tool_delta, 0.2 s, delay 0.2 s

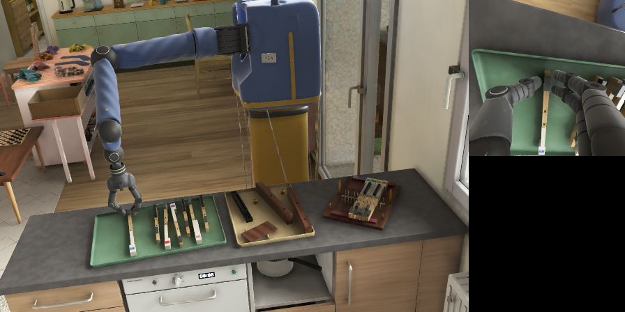R -527 1092 1722, 3 100 0, 97 -3 24, 19, tips 0 -22 176, 15 20 178, -15 20 178. Base. Camera 1131, -4 45 89, 100 8 0

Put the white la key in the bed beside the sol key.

R500500499500500500489t500505500i500492500m500493500 B500500500
